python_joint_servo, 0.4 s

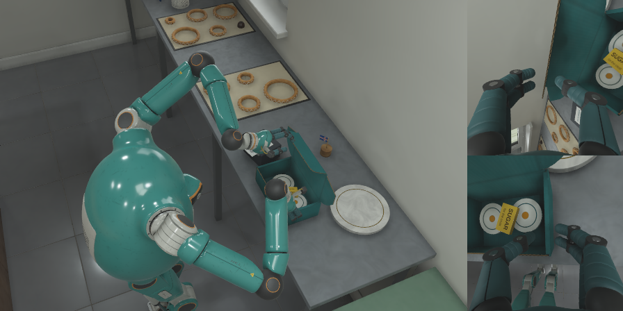R joints 54 51 -28 122 -125 97 -27, 489 -171 107, 44 15 -88, 0 -99 -17, 31, tips 0 -25 145, 12 24 146, -12 23 146. L joints 131 38 -95 116 -128 84 -61, 518 -26 296, 90 -2 -44, -44 -9 -89, 31, tips 0 25 145, 12 -24 146, -12 -24 147. Torso joints 472. Base. Camera -129 -1010 1548, 27 60 -75, 92 -40 1
right.servo_j([0.951, 0.884, -0.492, 2.128, -2.176, 1.701, -0.474])
right.gripper.move(0.031)
right.move_thumb(0.000, -0.025, 0.145)
right.move_index(0.012, 0.024, 0.146)
right.move_middle(-0.012, 0.023, 0.146)
left.servo_j([2.292, 0.667, -1.666, 2.032, -2.226, 1.464, -1.065])
left.gripper.move(0.031)
left.move_thumb(0.000, 0.025, 0.145)
left.move_index(0.012, -0.024, 0.146)
left.move_middle(-0.012, -0.024, 0.147)
torso.move(0.472)
base.move(0.000, 0.000, 0.000)

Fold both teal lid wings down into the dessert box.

right.servo_j([1.021, 0.966, -0.391, 2.069, -1.984, 1.694, -0.800])
right.move_thumb(0.000, -0.024, 0.145)
right.move_middle(-0.012, 0.024, 0.146)
left.servo_j([2.199, 0.971, -1.468, 2.174, -1.963, 1.358, -0.866])
left.move_middle(-0.012, -0.024, 0.146)
